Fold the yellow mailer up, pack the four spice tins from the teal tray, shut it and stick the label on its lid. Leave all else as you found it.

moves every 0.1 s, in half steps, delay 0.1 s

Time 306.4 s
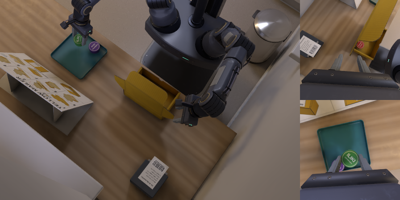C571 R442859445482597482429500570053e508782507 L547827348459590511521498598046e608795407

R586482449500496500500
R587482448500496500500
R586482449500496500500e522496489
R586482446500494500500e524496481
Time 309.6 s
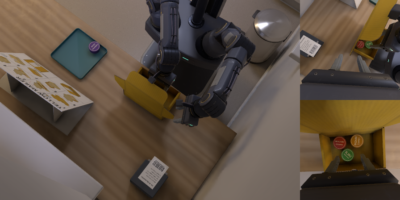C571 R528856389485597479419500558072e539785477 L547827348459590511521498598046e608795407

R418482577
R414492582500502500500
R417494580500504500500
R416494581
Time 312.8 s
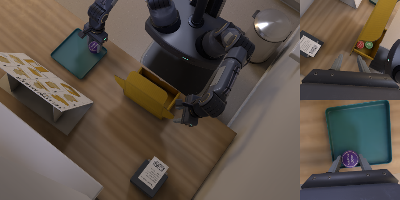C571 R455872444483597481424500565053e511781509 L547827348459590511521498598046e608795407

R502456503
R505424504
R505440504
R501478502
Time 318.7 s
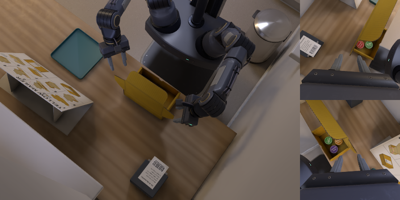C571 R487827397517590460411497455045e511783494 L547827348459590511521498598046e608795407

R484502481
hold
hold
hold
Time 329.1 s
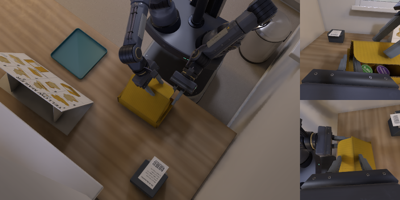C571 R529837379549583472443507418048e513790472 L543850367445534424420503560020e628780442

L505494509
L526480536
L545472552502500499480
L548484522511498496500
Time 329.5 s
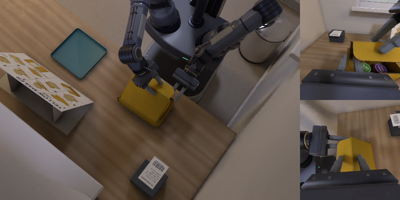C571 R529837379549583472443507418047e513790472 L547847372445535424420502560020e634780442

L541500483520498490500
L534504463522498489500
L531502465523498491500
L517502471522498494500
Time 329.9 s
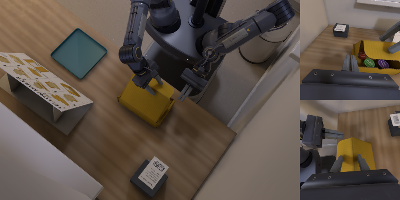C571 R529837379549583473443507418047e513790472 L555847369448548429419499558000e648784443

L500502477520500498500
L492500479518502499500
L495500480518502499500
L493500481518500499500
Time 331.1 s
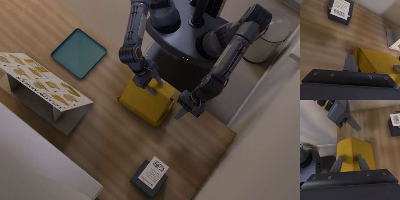C571 R529837379549583472443507418047e513790472 L548849350449581471422469554000e622782432

L430516484550522505500
L432514487549522503500
L431516490549524503500
L431528497543522505500
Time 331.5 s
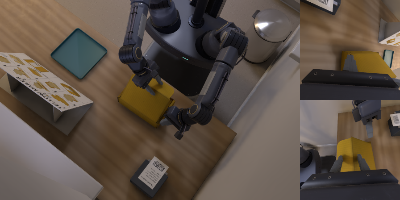C571 R529837379549583472443507418047e513790472 L533853345445583512431447550000e602794411

L429544510537518503500
L433564528522510501500
L446572542507502500500
L473544540
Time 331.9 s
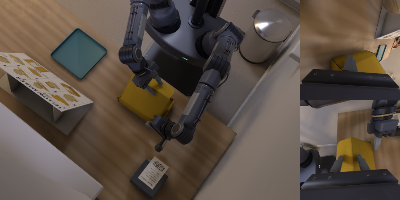C571 R529837379549583473443507418047e513790473 L518864349447577536438436544000e589814395

R502500503498500501500 L502512527
R502506503489500509500 L509500515
R501514502479500515500
R499516503472500519500
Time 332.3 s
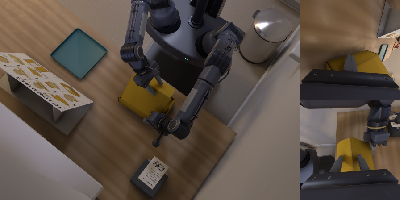C571 R529838379546583468443500418047e514789474 L517868353446577535438436544000e589810399

R498516501469500523496
R497516499469502523500
R497518499471502522492
R497518499473500521500
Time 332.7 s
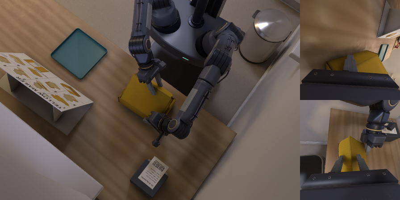C571 R529842379533580449444473422040e515784485 L517868353446577535437436544000e589810399

R496518498474500518495
R497518499477500516500
R498520501484500512497
R499522503491500508500
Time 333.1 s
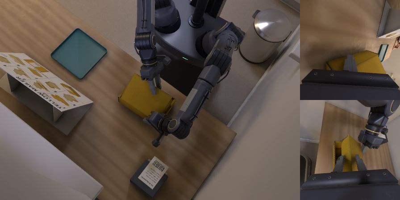C571 R529845379523573435449452428034e515782492 L517868353446577535437436544000e589810399

R503524505496502505490
R505526509501502502490
R508526514505500497507
R511522519518500487500
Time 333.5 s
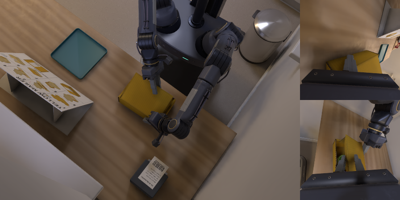C571 R530850380521571433450449430027e515782493 L517868353446577535437436544000e589810399

R517520525530500480519e504504479
R516520523533500478500
R517522520533500478503
R512522516528500481500
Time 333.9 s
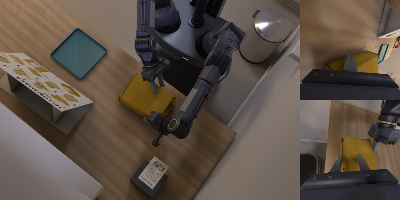C571 R533854384531579447445470422050e515782490 L517868353446577535437436544000e589810399

R509524511521500485500
R506524506513500490500
R503522505 L501498502
R503514505
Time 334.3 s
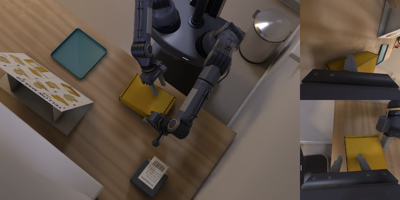C571 R534859386539582457442485420050e514784485 L517868353446577535437436544000e589810399

hold
hold
hold
R471468494503500501460 L524466478500496500500
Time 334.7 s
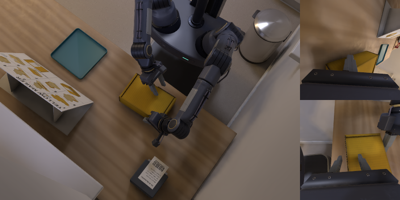C571 R534860386539582458443485419050e514785485 L517868353446577535437436544000e589810399

R437438489503502501460 L549432457500490500526
R409442485501506502460 L552422448499478503500
R391460481499506503500 L544428448499466505500
R383468479499506503460 L529442452496454509500
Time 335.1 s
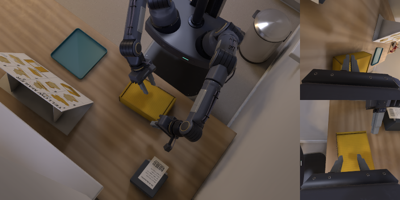C571 R519850383537583458441486421038e512785484 L526855344442576528433435536011e594809398

R391470481501506502470 L518456456496446509500
R436482490 L512468462496444509500e520454541
R477494497 L513476460496444509500
L514480461496444509500
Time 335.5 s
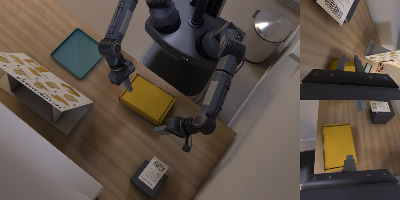C571 R500846380535584457439486422000e506789479 L530846334430572501428431510026e601799405

L516486460496444509500
L514492461495444510500
L516496460495444510500
L517500462496444509500
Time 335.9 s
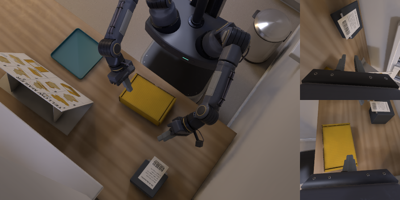C571 R500846380535583457438486422000e506790479 L533844325432566469436425482026e604792413

L519504461495444508500
L519510461495444508500
L517518462495446510500
L510544466489458513500
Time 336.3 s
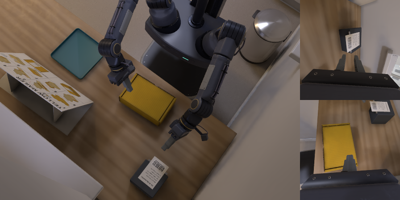C571 R500846380535583457438486422000e506790479 L537846316447561441453421461026e599789420

L501566471488470514500
L501548483492484507500
L502516496497494502500
hold
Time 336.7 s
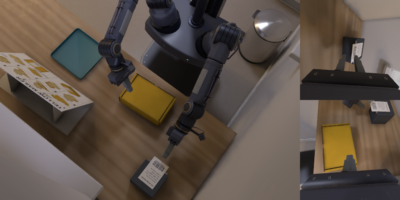C571 R500846380535583457438486422000e506790479 L538856311455553428467415458026e595792418

hold
L493502492
L486504480
L484504477
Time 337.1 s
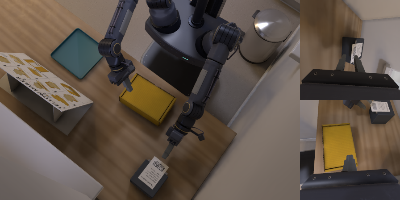C571 R501846380535583457438486422000e506789479 L537857309455553428468415458026e594793417

L485502479
L483498480
L483496480500500500474
L491488489
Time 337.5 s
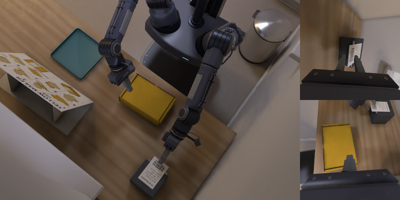C571 R500846380535583457438486423000e506789479 L533857305455553428467415458026e589797414

L496482498
hold
L500492500
L502474499
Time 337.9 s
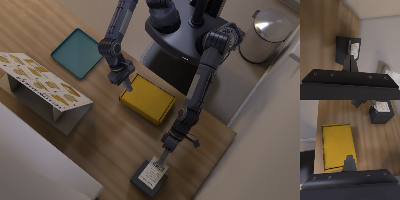C571 R500846380535583457438486422000e506789479 L532855303455553428468415458000e587798414

L499452498
L498438497
L494440494
L492442491
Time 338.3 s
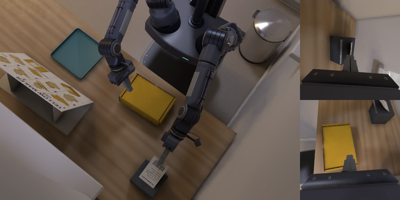C571 R500846380535583457438486422000e506789479 L531845302455553428467415458000e585797416

L489446490
L494466494
hold
L501498502
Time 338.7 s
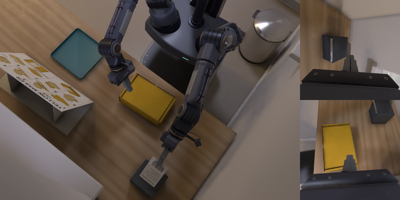C571 R500846380535583457438486422000e506789479 L530836300455553428467415458000e583798416

hold
hold
hold
hold
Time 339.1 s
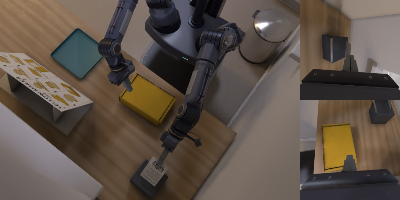C571 R500846380535583457438486422000e506789479 L530836300455553428467415458000e583798416

Le514498489
Le529494482
Le533496480
L503498501e531498481
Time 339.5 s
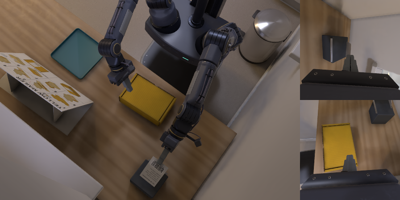C571 R500846380535583457438486422000e506789479 L530836300455553428467415458000e586798415

Le529498483
L501498502e528500481
Le528502481
Le526504482
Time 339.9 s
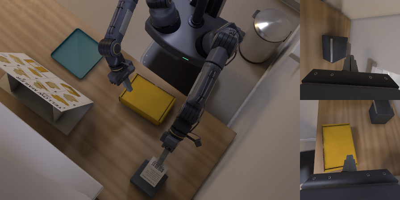C571 R500846380535583457438486422000e506789479 L530836300455553428467415458000e593797411

Le526504482
L501486513e525496495
L500466539e517476525
L496460568500498500500e511462549
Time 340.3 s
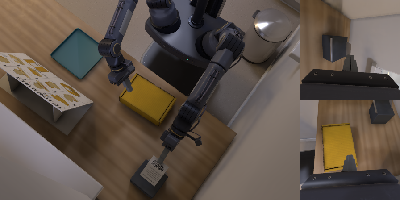C571 R501846380535583457438486422000e506789479 L530834302455553428467415458000e599796409

L490478588
L483496596500498500500
L484500598500498500500
L485500595500496500500
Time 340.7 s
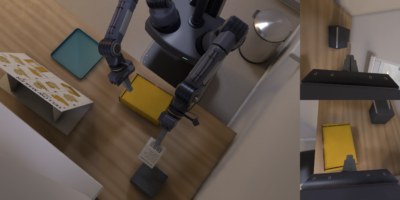C571 R500846380535583457438486422000e506789479 L527830321456552427468415458000e601787423

L484502598
L483502599502496499500
L484502598
L483502596
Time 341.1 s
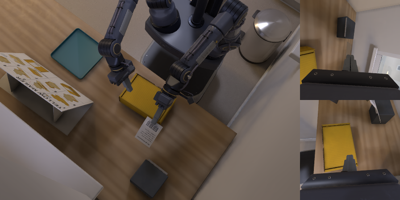C571 R500846380535583457438486422000e506789479 L524831342458553426469415457000e600782440

L484502598499496498500
L484502601
L483502599500498500500
L486508593500496500500
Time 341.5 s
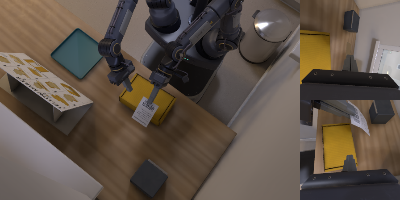C571 R500846380535583457438486422000e506789479 L520831364459552425470415457000e599780457

L487518594
L493534581
L503564559
R510502494 L510572536502498499500
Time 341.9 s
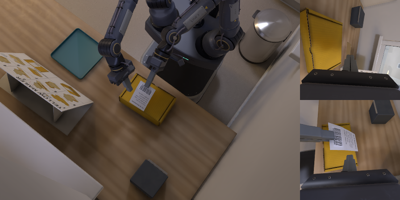C571 R500846380535583457438486422000e506789479 L518838382460552425471415456000e598782473

R526508482 L512552521505498497500
R540512474 L511538514507500496500
R544514472499502503500 L511532514507502496500
R539522479e522502482 L509530515509500495500
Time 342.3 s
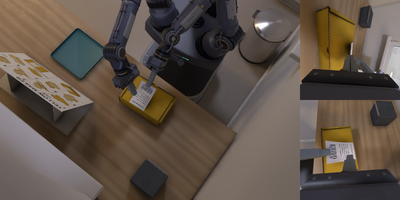C571 R506848375534584457438486423000e507790476 L520849386462556426469417453000e594784480

R529532490 L510530513510500494500
R520538498 L508524509509500495500
R510530501 L506512506
R502522503
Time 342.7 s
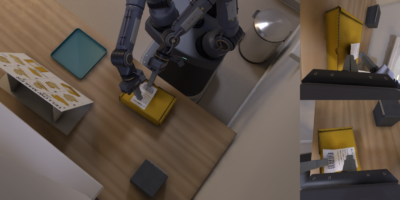C571 R512854373533584457438485423000e510791473 L521855388464561430466421449000e594784477

R501520502
R501516502 L501498502500500500512
hold
hold
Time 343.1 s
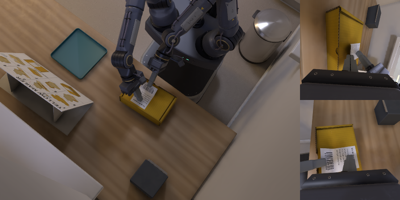C571 R512858373534583456438485423000e509791473 L521855389464561430466421449000e594784477

hold
hold
hold
L506490510
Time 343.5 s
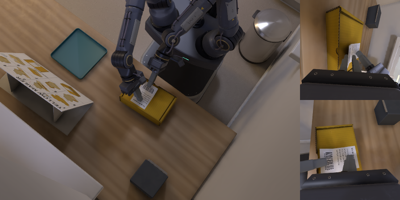C571 R512858373534583456438485423000e509791473 L521855389464562430466421448012e594784477

L517470532
L524452548
R500502500500500500500 L528444551
L524454539
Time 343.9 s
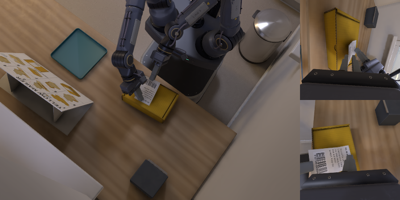C571 R512858374534584457438485423000e510791473 L525848396464561430466421449012e602782480

L511474519e531496498
R502502499
hold
L501498502
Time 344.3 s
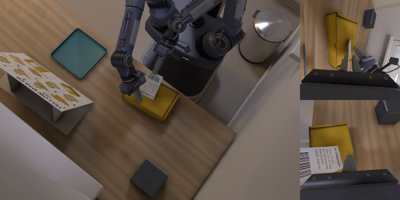C571 R512859373534584457438486423000e509791473 L527844399464562430466421448012e610781480

hold
R502494499 L501502497
R502474499 L499510487
R507460503500498500500 L499514487500500500488
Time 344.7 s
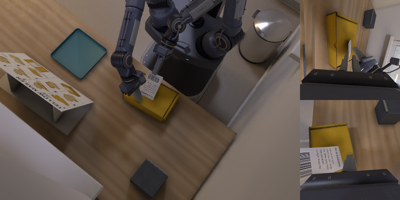C571 R512858373534584457438486423000e509791473 L526844398464562430466421448012e610781480

R518460510500494500500 L501510497
R522470513500492500500 L502506503
R514484508
hold
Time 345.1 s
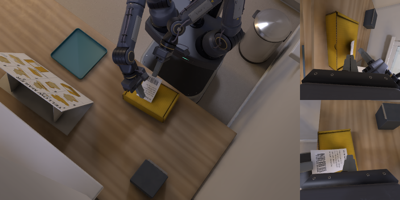C571 R515851375536584458441486421000e510790475 L526846397464562430466421448000e607782480

hold
hold
R502504503 L500510496500506500500
R503510505 L496524489500510500500
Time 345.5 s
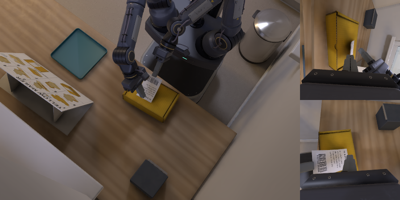C571 R515851375536584459441486420000e510790475 L526847397464562430466421449000e607782480

R504512507 L497532488498508501500
R504512507 L499530491498506501500
R503516505 L501516497500504500500
R501524502
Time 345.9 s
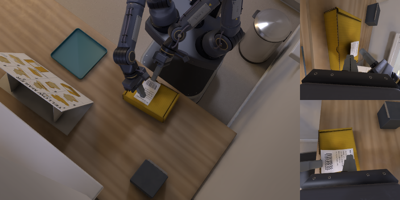C571 R515854376536584458441486421000e510790476 L525853395460561432463421451000e603782479

R501526502
R501524502
R501514502
L501500502500500500514
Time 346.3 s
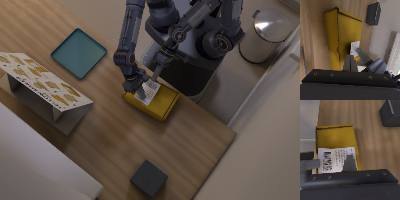C571 R515859376536583458441485421000e509790475 L525853395459561432463421451000e603782479

hold
hold
hold
hold
